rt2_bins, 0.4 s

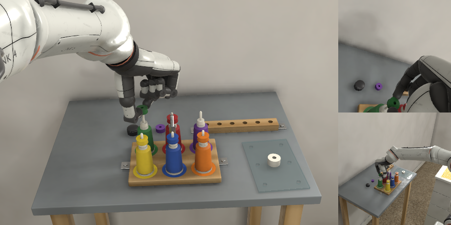R 671 -103 121, 2 -2 -100, 90 -44 3, 8, tips 25 45 154, 26 85 156, 9 64 89, -14 61 80, -31 59 72. Camera -87 -207 627, 83 6 -55, 4 -100 -5

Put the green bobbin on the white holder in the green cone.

0 128 128 120 128 128 128 255 128 128 128 128 128 128 128 128 128 128 128 128 128 128 128
